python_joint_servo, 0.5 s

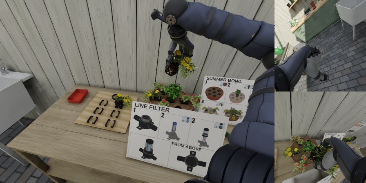R joints 147 66 -124 103 79 -112 109, 467 -463 429, 12 5 -99, 9 -100 -4, 57, tips 14 9 124, 21 83 125, 4 80 125, -12 79 122, -28 80 109. L joints 100 104 -74 103 67 -89 45, 370 640 355, 2 -2 -100, -63 -78 1, 85, tips 15 3 124, 21 -97 125, 4 -97 125, -13 -97 122, -28 -97 106. Torso joints 721. Base. Head -32 37. Camera 123 -46 646, 67 -42 -61, -53 -85 0
right.servo_j([2.566, 1.149, -2.166, 1.797, 1.370, -1.961, 1.902])
right.gripper.move(0.057)
right.move_thumb(0.014, 0.009, 0.124)
right.move_index(0.021, 0.083, 0.125)
right.move_middle(0.004, 0.080, 0.125)
right.move_ring(-0.012, 0.079, 0.122)
right.move_little(-0.028, 0.080, 0.109)
left.servo_j([1.741, 1.813, -1.293, 1.793, 1.172, -1.552, 0.788])
left.gripper.move(0.085)
left.move_thumb(0.015, 0.003, 0.124)
left.move_index(0.021, -0.097, 0.125)
left.move_middle(0.004, -0.097, 0.125)
left.move_ring(-0.013, -0.097, 0.122)
left.move_little(-0.028, -0.097, 0.106)
torso.move(0.721)
base.move(0.000, 0.000, 0.000)
head.move(-0.564, 0.652)

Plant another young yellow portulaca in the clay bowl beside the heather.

right.servo_j([2.486, 1.416, -2.225, 1.907, 1.157, -1.936, 1.979])
right.gripper.move(0.042)
right.move_thumb(0.015, 0.028, 0.122)
right.move_index(0.020, 0.073, 0.125)
right.move_middle(0.004, 0.077, 0.124)
right.move_ring(-0.012, 0.076, 0.121)
right.move_little(-0.027, 0.079, 0.109)
left.servo_j([1.741, 1.813, -1.294, 1.793, 1.171, -1.551, 0.788])
left.move_ring(-0.013, -0.098, 0.122)
left.move_little(-0.028, -0.098, 0.106)
